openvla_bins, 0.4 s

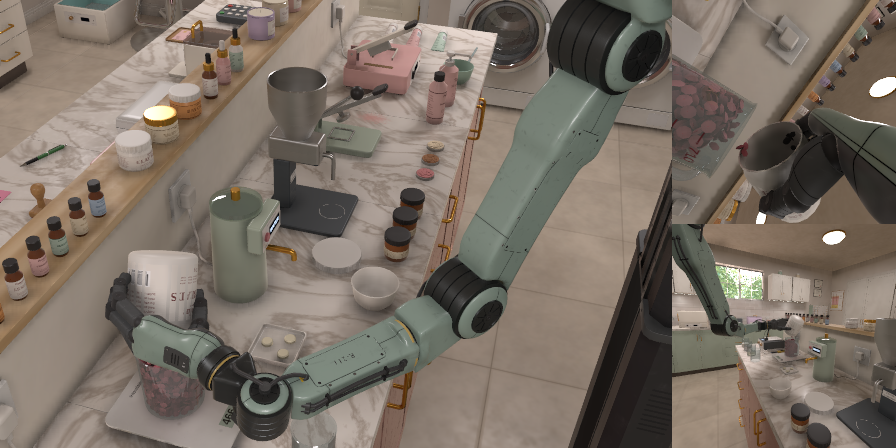R -266 113 1130, -21 -62 76, -96 -3 -29, 90, tips 22 2 149, 27 111 150, 5 111 150, -16 111 145. Camera 1002, 3 -81 -59

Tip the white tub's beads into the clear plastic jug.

128 129 127 136 129 128 167 128 128 128 128 128 128 128 128 128 128 128 128
